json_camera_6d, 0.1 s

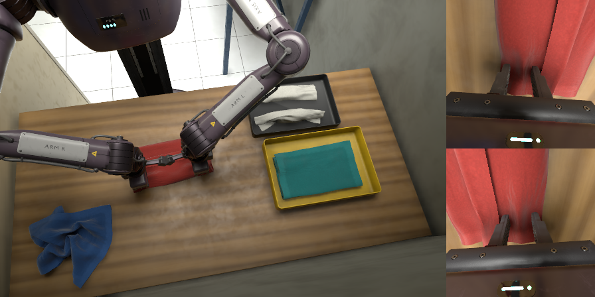R -262 96 1006, -3 33 94, 25 92 -31, 35. L -81 55 1025, -4 33 94, -25 -92 31, 33. Base. Camera 1012, 3 -33 -94
{"right": {"position": [-0.262, 0.096, 1.006], "rotation": [0.967, -0.229, 0.114, 0.253, 0.917, -0.308], "gripper": 0.035}, "left": {"position": [-0.081, 0.055, 1.025], "rotation": [-0.967, 0.226, -0.115, -0.251, -0.916, 0.312], "gripper": 0.033}, "base": [0.000, 0.000, 0.000]}

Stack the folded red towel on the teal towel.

{"right": {"position": [-0.263, 0.097, 1.009], "rotation": [0.967, -0.229, 0.114, 0.253, 0.917, -0.307], "gripper": 0.032}, "left": {"position": [-0.081, 0.056, 1.028], "rotation": [-0.967, 0.226, -0.115, -0.251, -0.917, 0.311], "gripper": 0.030}, "base": [0.000, 0.000, 0.000]}
